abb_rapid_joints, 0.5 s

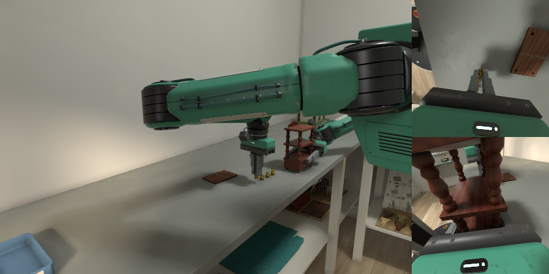R joints 73 51 -108 106 -12 38 -113, 467 -73 43, -17 95 -27, 98 17 1, 72. L joints 81 43 -97 122 77 -82 0, 456 153 41, 0 0 -100, 99 17 0, 10. Torso joints 554. Base. Camera -189 743 371, 83 -50 -23, -52 -85 -3
T_ROB_R: MoveAbsJ [72.9,51.1,-107.7,105.6,-12.0,37.7,-113.3], vmax, fine, tool0;
T_ROB_R: g_MoveTo 71.8;
T_ROB_L: MoveAbsJ [81.0,43.4,-97.0,122.2,76.9,-82.5,0.0], vmax, fine, tool0;
T_ROB_L: g_MoveTo 9.7;
Set_torso [553.7];
Set_base [0.0,0.0,0.0];

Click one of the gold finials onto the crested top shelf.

T_ROB_R: MoveAbsJ [71.8,50.7,-107.2,104.7,-11.5,38.3,-114.1], vmax, fine, tool0;
T_ROB_R: g_MoveTo 61.7;
T_ROB_L: MoveAbsJ [89.4,37.2,-91.3,122.8,88.4,-89.0,5.5], vmax, fine, tool0;
T_ROB_L: g_MoveTo 0.0;
Set_base [0.1,0.0,0.0];
